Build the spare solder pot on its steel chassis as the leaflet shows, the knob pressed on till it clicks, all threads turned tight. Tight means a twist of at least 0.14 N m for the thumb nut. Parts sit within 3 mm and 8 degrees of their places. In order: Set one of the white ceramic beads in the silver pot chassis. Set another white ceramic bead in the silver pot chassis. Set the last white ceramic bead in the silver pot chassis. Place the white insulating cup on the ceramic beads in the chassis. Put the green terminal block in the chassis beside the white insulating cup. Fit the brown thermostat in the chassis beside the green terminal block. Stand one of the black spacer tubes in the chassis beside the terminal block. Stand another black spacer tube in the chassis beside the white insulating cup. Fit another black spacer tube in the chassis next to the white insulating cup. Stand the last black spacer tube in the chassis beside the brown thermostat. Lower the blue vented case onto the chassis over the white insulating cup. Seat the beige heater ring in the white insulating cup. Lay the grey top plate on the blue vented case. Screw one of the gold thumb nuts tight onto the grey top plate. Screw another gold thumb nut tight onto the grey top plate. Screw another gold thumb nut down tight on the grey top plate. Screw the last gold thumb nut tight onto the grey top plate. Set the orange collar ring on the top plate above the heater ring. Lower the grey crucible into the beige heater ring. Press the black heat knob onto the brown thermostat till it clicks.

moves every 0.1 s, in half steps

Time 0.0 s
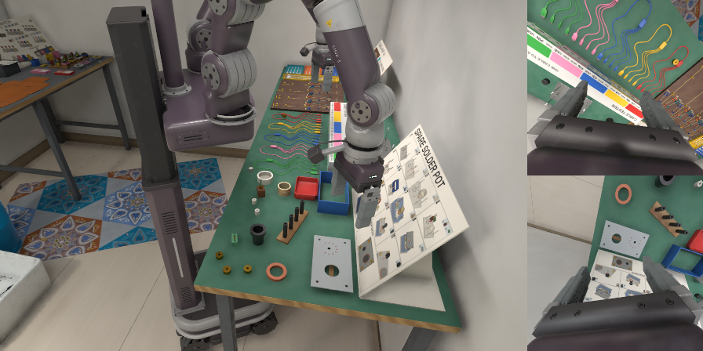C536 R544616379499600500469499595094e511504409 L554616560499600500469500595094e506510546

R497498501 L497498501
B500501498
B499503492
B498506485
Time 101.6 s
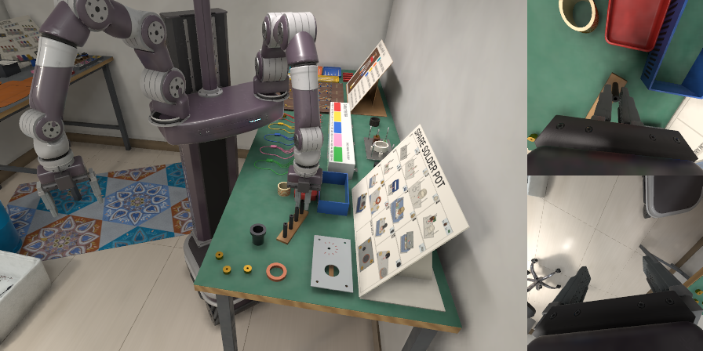C536 R379640409500600501587499550094e401529447 L528664436500600501599501483016e520546472

hold
L499498502500500500497
hold
L501498503498500499497
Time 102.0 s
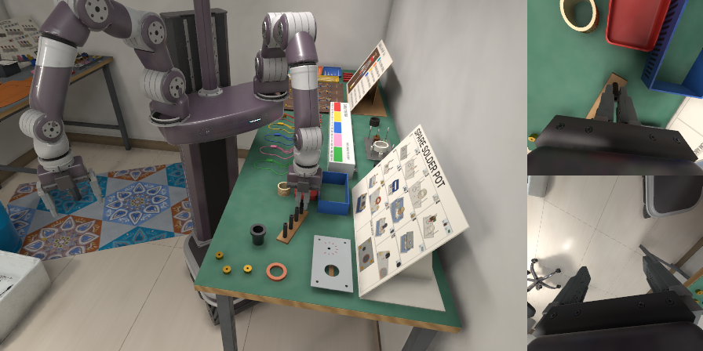C536 R379640409500600501587499550094e401529447 L528663436500600501599501483011e520546472

hold
hold
L502500501
hold
hold
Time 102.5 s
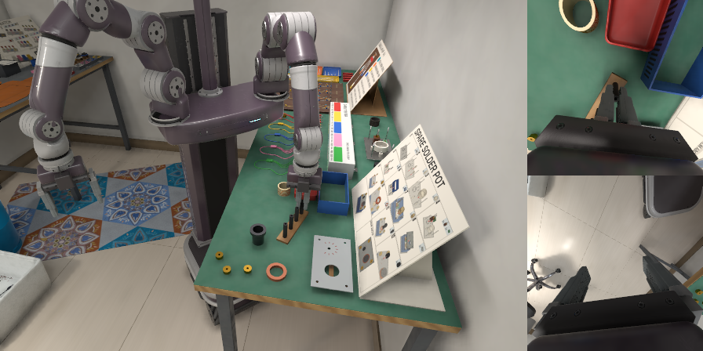C536 R379640409500600501587499550094e401529447 L528663436500600500599500483011e520546472

L501480503
L501456503
L501428503
L503410507
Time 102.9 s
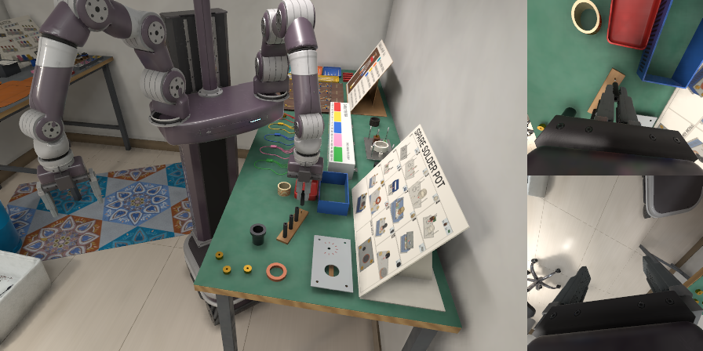C536 R379640409500600501587499550094e401529447 L528652436500600500599500483011e519540476

L521416527
L542434550
L562464567
L570488580
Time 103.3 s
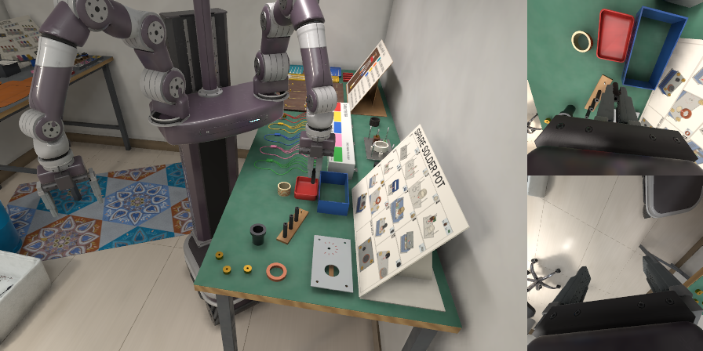C536 R379640409500600501587499550094e401529447 L538641447500600500599500483011e522529487

L574500585
L572500584
L571500585
L573500586
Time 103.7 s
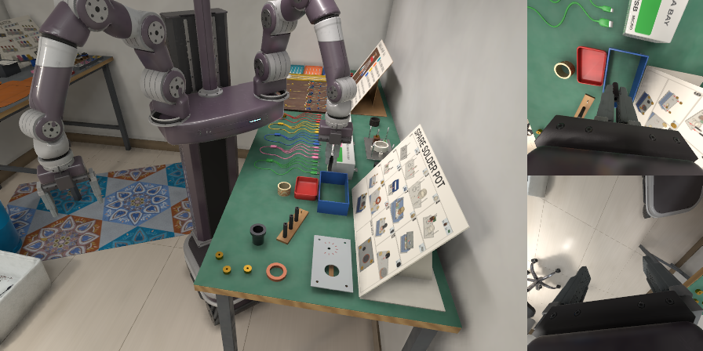C536 R379640409500600501587499550094e401529447 L553641465499600499599501483011e530526496

L575500588
L573500586
L573500586
L574500585
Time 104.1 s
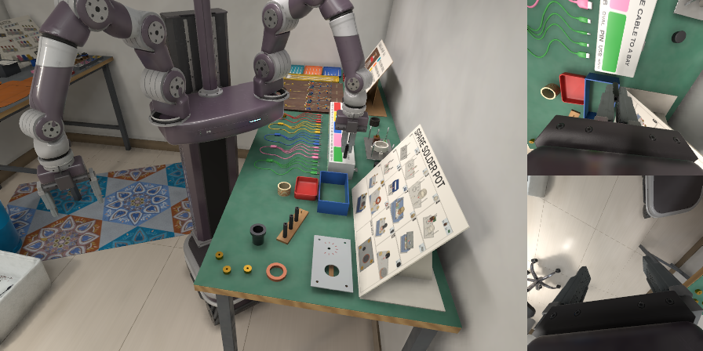C536 R379640409500600501587499550094e401529447 L569641482499600499599501483011e538525506

L576500586
L573500586
L573500586
L573500586
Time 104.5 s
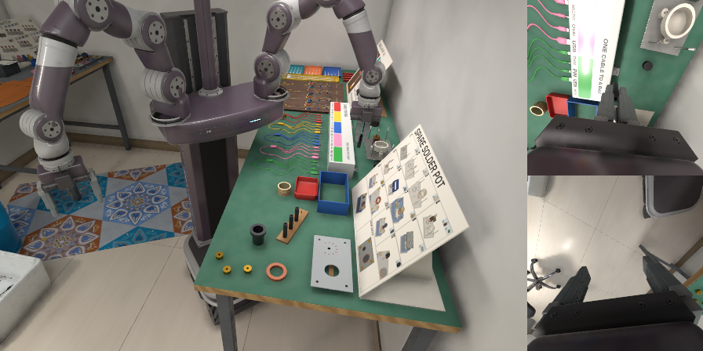C536 R379640409500600501587499550094e401529447 L585641500499600499599501483011e547526515

L573500586
L573500586
L573498586
L573498586
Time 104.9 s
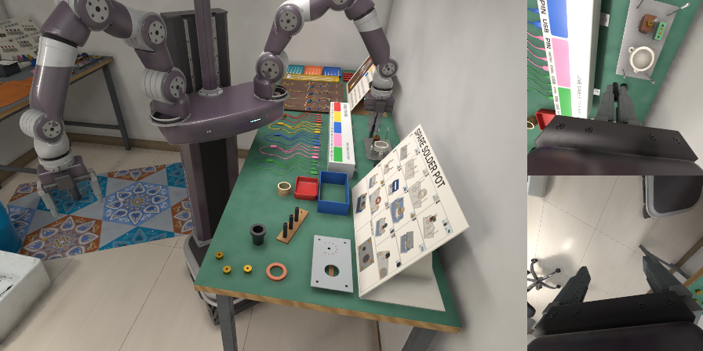C536 R379640409500600501587499550094e401529447 L600641518499600499599501483011e555530524

L572500584
L572500584
L571500585
L571500585
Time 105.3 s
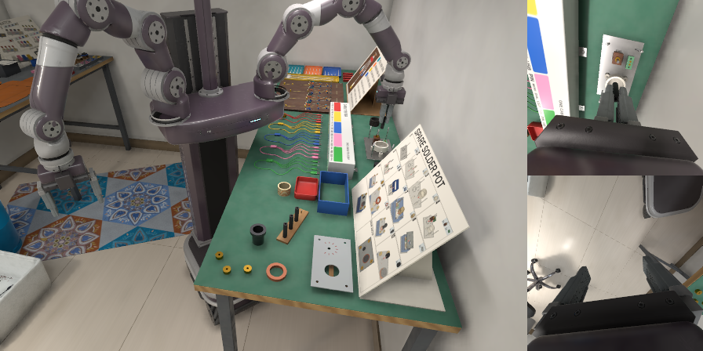C536 R379640409500600501587499550094e401529447 L616641535499600499599501483011e564536534

L569502582
L561508572
L540520549
L518526523
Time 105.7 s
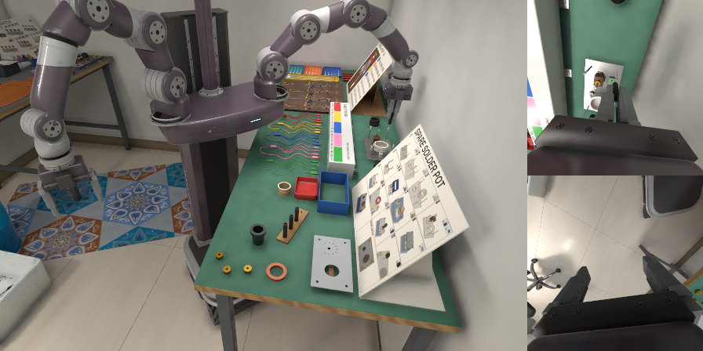C536 R379640409500600501587499550094e401529447 L627644548499600499599501483011e571545541

L505518508
hold
hold
hold
hold
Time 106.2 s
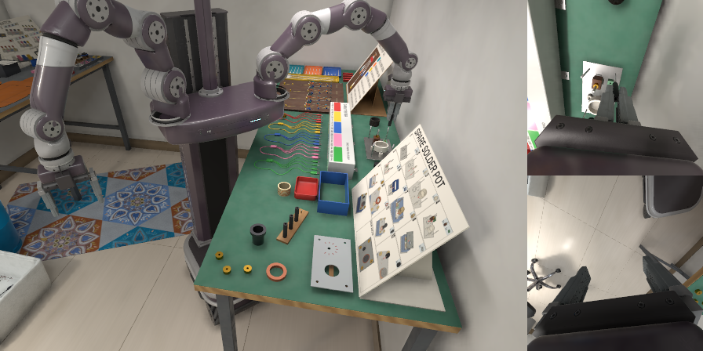C536 R379640409500600501587499550094e401529447 L627646548500600499599500483011e572546542

hold
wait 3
L500502500
L500506500
L499506502
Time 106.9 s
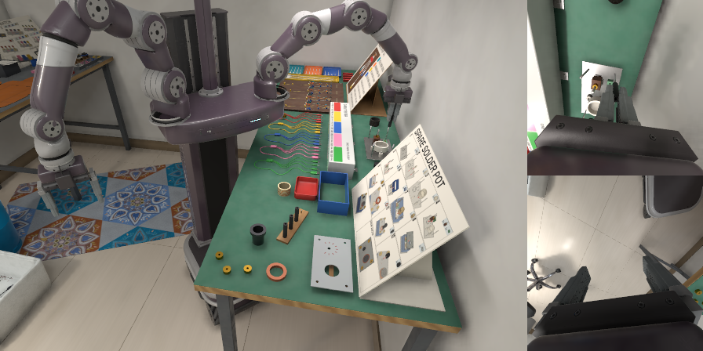C536 R379640409500600501587499550094e401529447 L627647548500600499599500483011e572547541

L499506502
L497508501
L498508499
hold
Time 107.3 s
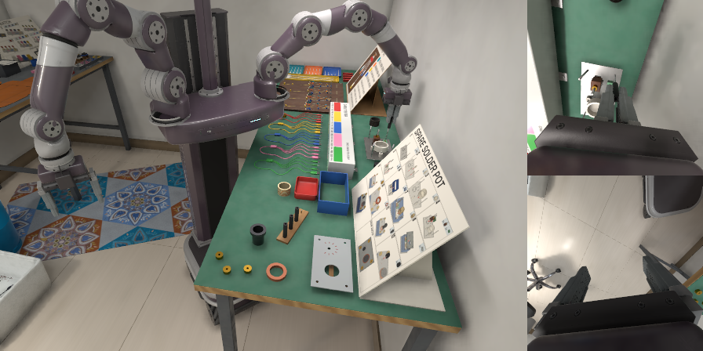C536 R379640409500600501587499550094e401529447 L627648548500600499599500483011e573548542

hold
hold
L499512502
L499526502
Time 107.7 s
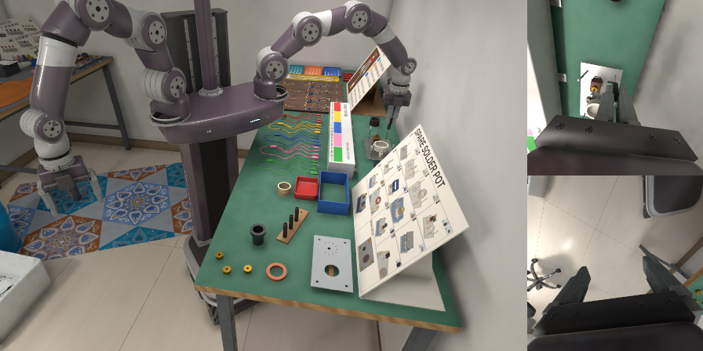C536 R379640409500600501587499550094e401529447 L627651548499600499599500483011e573549542

L500534500
L500536500
L500538500
L499538502
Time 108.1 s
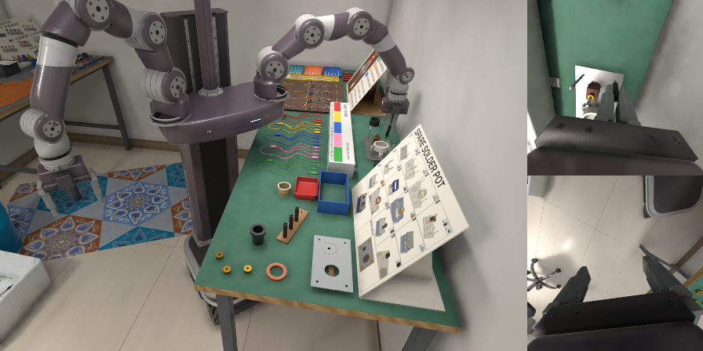C536 R379640409500600501587499550094e401529447 L627659548499600499599501483011e576554542

L500532500
L500524500
L499512502
L499504502500500500509
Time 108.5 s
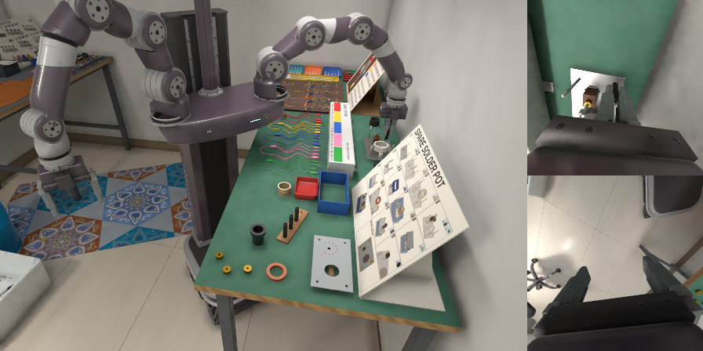C536 R379640409500600501587499550094e401529447 L627663548500600499599500483011e577558542

hold
hold
L498498499
hold
hold
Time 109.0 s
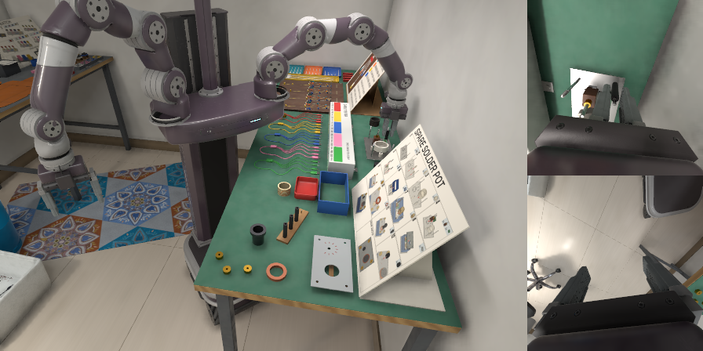C536 R379640409500600501587499550094e401529447 L627663548499600499599501483020e577558542

hold
L499478502
L497454498
L489430488
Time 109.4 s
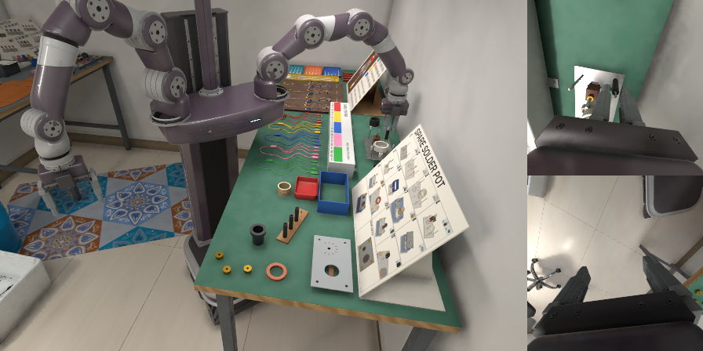C536 R379640409500600501587500550094e401529447 L627657548499600499599500483020e576555542

L477422473
L454446449500498500500
L436478426500496500503
L429494417
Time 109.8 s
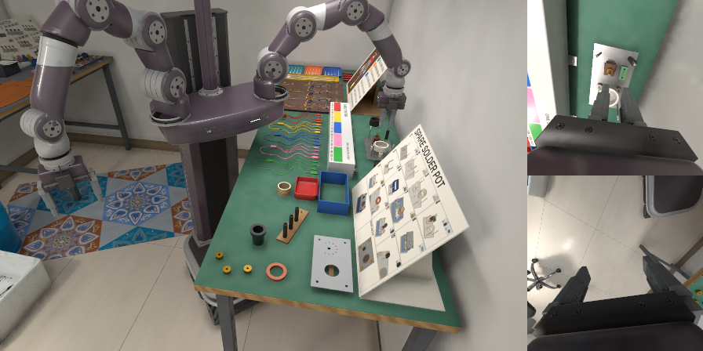C536 R379640409500600501587500550094e401529447 L616648535501600500599499485023e568542536

L428498416499498502500
L428500416499496502500
L426498415499496502500
L426498415499496502500
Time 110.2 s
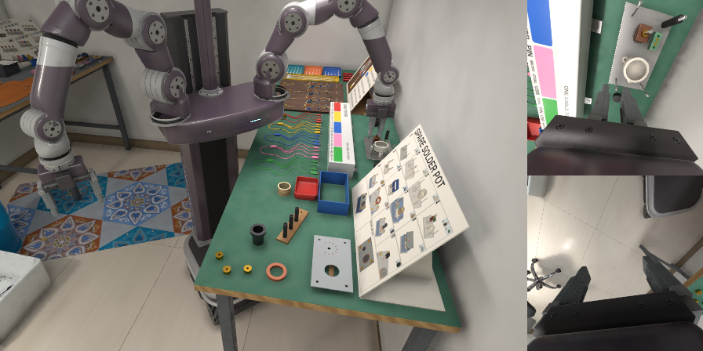C536 R379640409500600501587500550094e401529447 L601648517500600500599500487023e560535525

L428500416499496502503
L428500416
L428500416497498501500
L428500416497496501500
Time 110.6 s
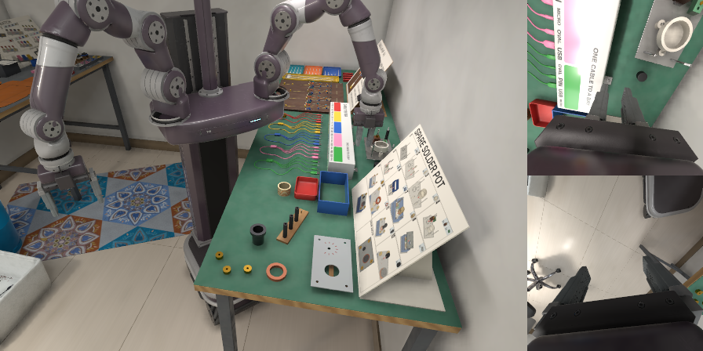C536 R379640409500600501587500550094e401529447 L585648500501600501599499490026e552531515

L426498415499496502500
L426498415498496503500
L426500415498496503503
L426500415
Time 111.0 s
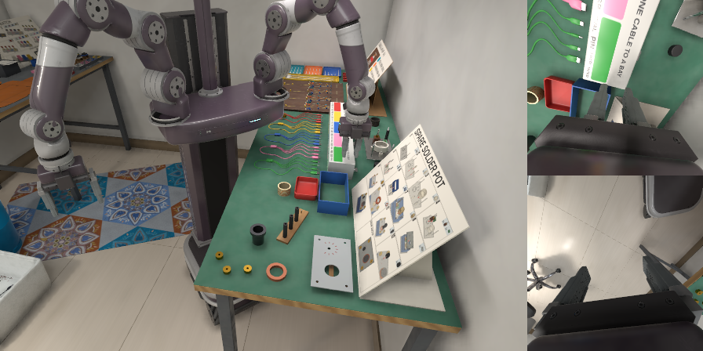C536 R379640409500600501587500550094e401529447 L569648481500600501600500493029e544530504

L428500416497496501500
L428500416
L428498416498496503500
L428498416498496503500
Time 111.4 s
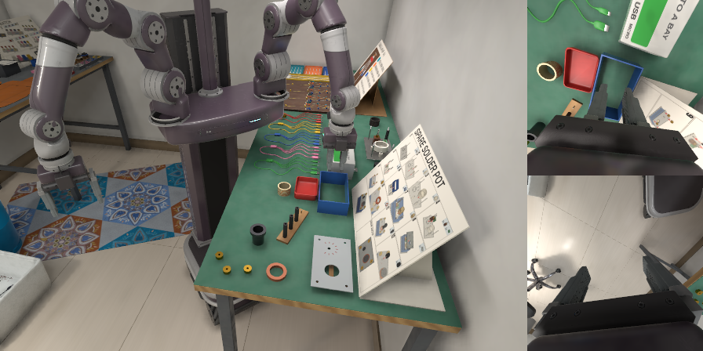C536 R379640409500600501587499550094e401529447 L554648463500600501600500496029e534530494

L428500416498496503503
L426500415
L426498415497496501503
L428498416497496501500
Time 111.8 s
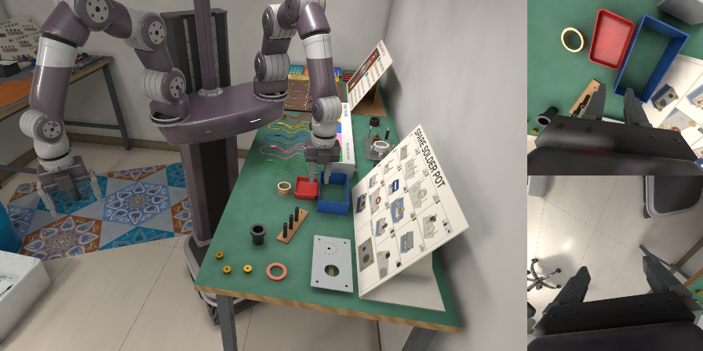C536 R379640409500600501587499550094e401529447 L538648445501600501600499498033e525533484

L428498419
L430502423498496503500
L438508430
L461520454
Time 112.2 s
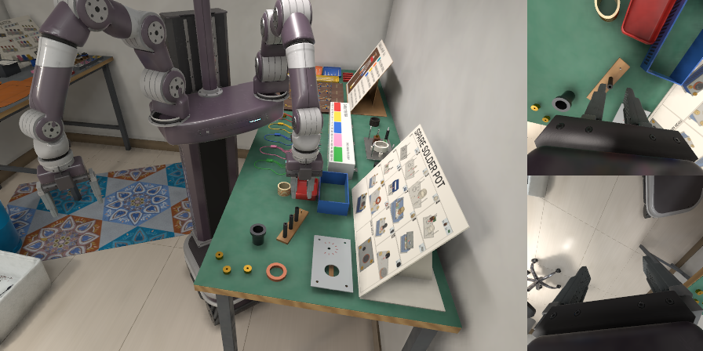C536 R379640409500600501587499550094e401529447 L524649429500600501600500500033e517538475

L482528479
L496518495
L499506502
hold
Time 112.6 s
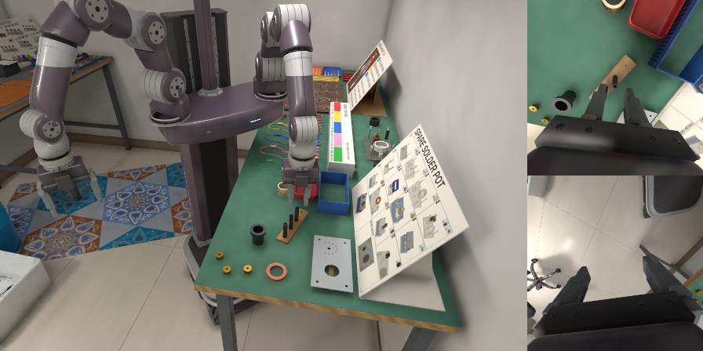C536 R379640409500600501587499550094e401529447 L523653428500600501600500500033e516542473

hold
hold
hold
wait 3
L502510501
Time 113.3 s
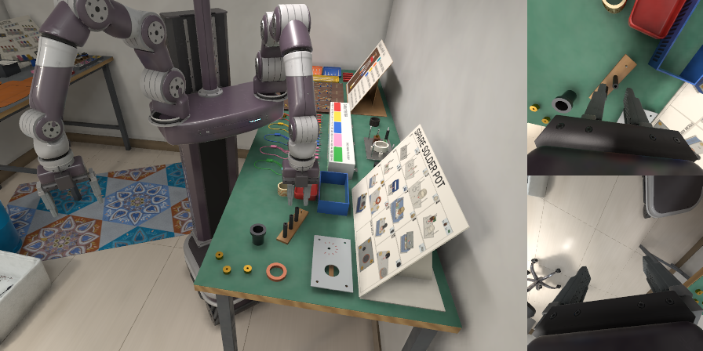C536 R379640409500600501587499550094e401529447 L523653428499600501600501500033e516542473

L502524501
L501536503
L501540503
L501534503
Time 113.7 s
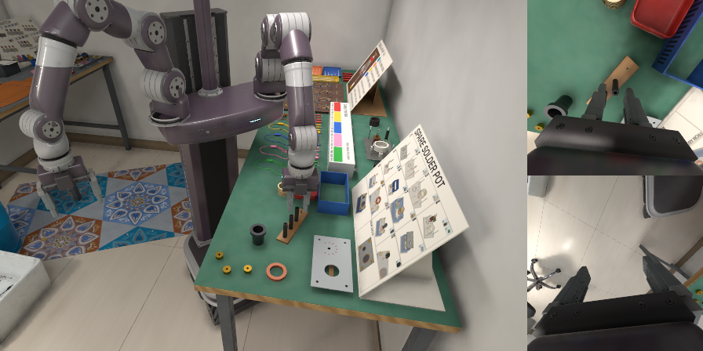C536 R379640409500600501587499550094e401529447 L523660428499600501600501500033e517547470

L502524501
L501512503
hold
hold
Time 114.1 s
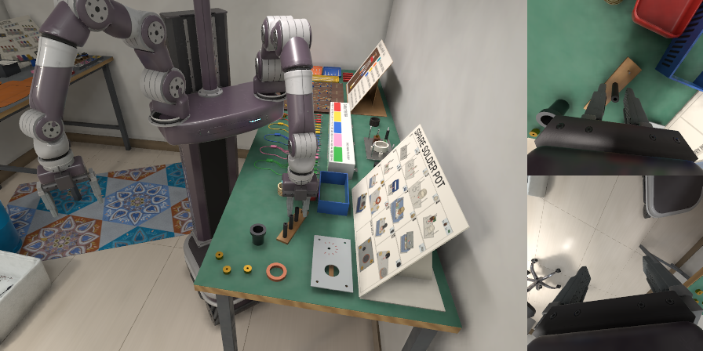C536 R379640409500600501587499550094e401529447 L523664428499600501600501500033e517549468

hold
L500498500500500500497
hold
L501498503500500500497
